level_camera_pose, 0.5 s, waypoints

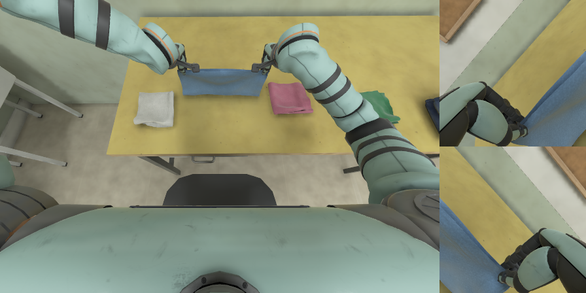R 151 390 411, 0 99 14, 0 -14 99, 0, tips 13 28 104, 18 39 104, 4 41 107. L -123 390 411, 0 99 14, 0 14 -99, 0, tips 13 -28 104, 18 -40 105, 4 -41 105. Base. Head 0 63. Camera 1324, 0 95 32, 100 0 0
R538598353500599514500486599000t500500500i500500500m500500500 L469598353500599514500514401000t500500500i500500500m500500500 B500500500 E500500

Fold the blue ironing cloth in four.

R538609343500596528500472596000t505534482i496478487m501485491 L470609343500596528500528404000t504465482i496523486m500512492 E500499
